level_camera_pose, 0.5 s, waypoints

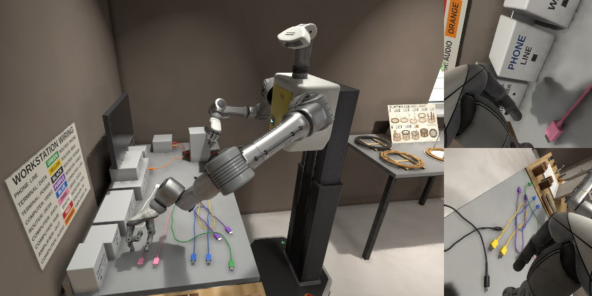R -60 592 1329, -41 90 -10, 23 0 -97, 12, tips 15 31 134, 16 71 135, 7 46 80, -11 43 71. L -287 706 669, 0 84 -54, 100 0 0, 19, tips 15 -26 134, 16 -75 135, 7 -47 80, -11 -43 71. Base. Camera 776, 1 42 91, 100 -1 0
R485648582459590490523500403012t500500500i500500500m500500500r500500500 L428677417500584446600500500019t500500500i500500500m500500500r500500500 B500500500

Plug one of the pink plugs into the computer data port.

Rt500499500m500500499 L428690417500584445600500501019t499500500m500500499r500500499
